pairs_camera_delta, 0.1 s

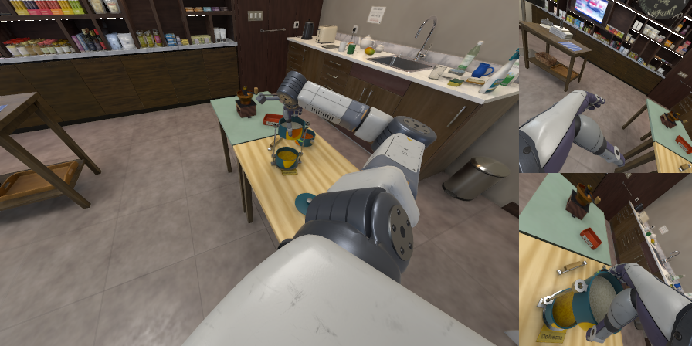R 130 -202 732, 18 66 73, 11 -75 65, 96, tips 15 -14 121, 22 108 122, 4 105 126, -13 103 122, -28 102 103. L -494 -20 254, 46 -18 87, 86 34 -38, 96, tips 15 12 123, 21 -106 124, 4 -106 125, -13 -107 122, -28 -104 102. Base. Head -52 45. Camera 594, 0 -70 -71

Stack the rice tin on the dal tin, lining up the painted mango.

R: position x=+0 y=+10 z=+9 grip=-6 thumb thumb_x=-2 thumb_y=+15 thumb_z=+3 index index_x=-1 index_y=-7 index_z=+2 middle middle_x=+1 middle_y=-12 middle_z=+1 ring ring_x=+1 ring_y=-5 ring_z=+1 | L: position x=+0 y=+0 z=+0
